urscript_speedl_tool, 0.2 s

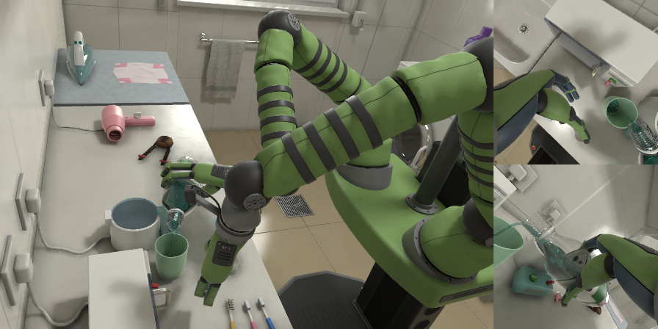R -56 595 722, -49 79 38, -85 -52 -2, 80, tips 15 -1 147, 23 94 145, 6 94 145. L 17 594 522, -7 78 63, 9 -62 78, 73, tips 15 3 145, 23 -85 144, 6 -85 143. Camera 704, 8 56 82, 99 -15 0

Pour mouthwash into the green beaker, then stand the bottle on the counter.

speedl(in_tool([0.007, -0.011, 0.020, 0.05, 0.24, 0.13]), a=5) # right
rq_move(115) # right
set_thumb([0.000, 0.000, 0.000]) # right
set_index([0.000, 0.000, 0.000]) # right
set_middle([0.000, 0.000, 0.000]) # right
speedl(in_tool([0.000, 0.000, 0.000, 0.00, 0.00, 0.00]), a=5) # left
rq_move(98) # left
set_thumb([0.000, 0.000, 0.000]) # left
set_index([0.000, 0.000, 0.000]) # left
set_middle([0.000, 0.000, 0.000]) # left
